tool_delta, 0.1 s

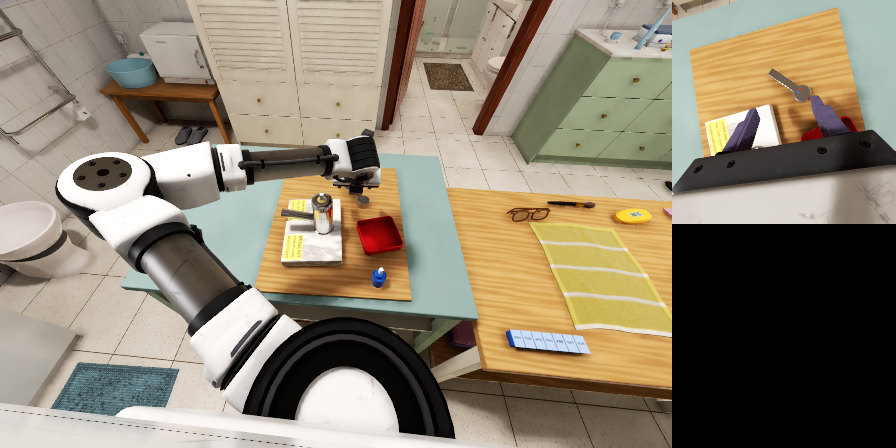R 52 481 508, 3 83 56, 100 0 -6, 72. Camera 619, 0 79 61, 100 0 0

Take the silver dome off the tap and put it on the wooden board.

R494469455499500501500
